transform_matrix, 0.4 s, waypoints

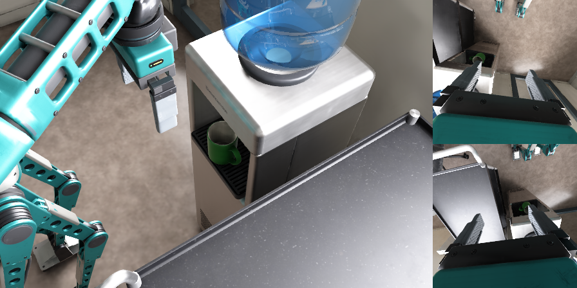R 292 -349 1222, 0 0 -100, 0 100 0, 94. L 347 -11 1188, 0 0 -100, 0 100 0, 94. Camera 152 -746 1705, 30 48 -82, 85 -53 0
right matrix: -1.000 0.001 0.001 0.292 0.001 1.000 0.000 -0.349 -0.001 0.000 -1.000 1.222; gripper: 0.094
left matrix: -1.000 -0.001 0.000 0.347 -0.001 1.000 0.000 -0.011 0.000 0.000 -1.000 1.188; gripper: 0.094

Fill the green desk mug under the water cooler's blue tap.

right matrix: -1.000 0.001 0.000 0.292 0.001 1.000 0.000 -0.349 0.000 0.000 -1.000 1.252
left matrix: -1.000 -0.001 0.000 0.347 -0.001 1.000 0.000 -0.011 0.000 0.000 -1.000 1.218
